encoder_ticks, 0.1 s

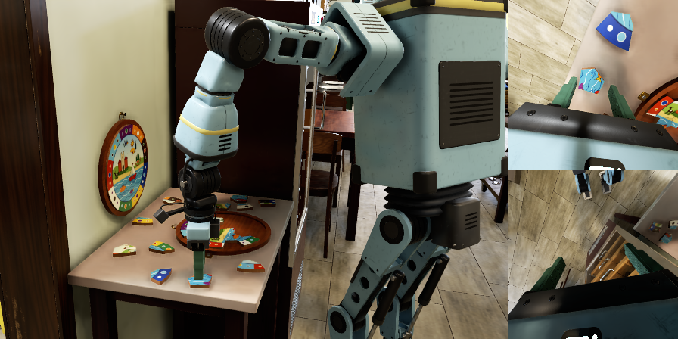R joints 156 9 -138 132 -51 38 -101, 286 -89 330, 0 0 -100, 0 100 0, 110. L joints 49 104 -116 100 96 -14 -132, 39 627 40, 0 0 -100, 87 -49 0, 58. Torso joints 504. Base. Camera -816 1038 569, 80 -52 -30, -53 -85 4
3824,2147,483,3549,1463,2475,896,110,2611,3235,733,3186,3142,1892,549,58,504,0,0,2048

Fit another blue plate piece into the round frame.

3825,2147,483,3549,1463,2475,897,110,2611,3233,726,3183,3151,1898,544,58,504,0,0,2048
